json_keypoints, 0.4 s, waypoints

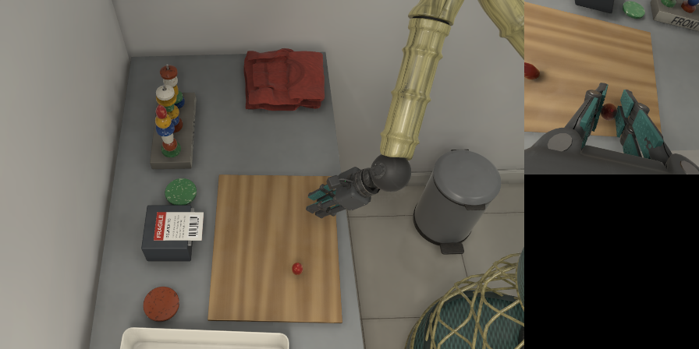R 676 -89 66, 61 0 -79, 0 -100 0, 25. Base. Camera 688 596 1234, 10 -54 -84, -98 -18 -1
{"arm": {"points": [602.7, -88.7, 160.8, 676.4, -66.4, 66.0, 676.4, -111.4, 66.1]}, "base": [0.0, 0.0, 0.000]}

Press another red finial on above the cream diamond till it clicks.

{"arm": {"points": [661.8, -114.5, 228.6, 735.7, -97.3, 133.8, 735.2, -134.1, 133.9]}}
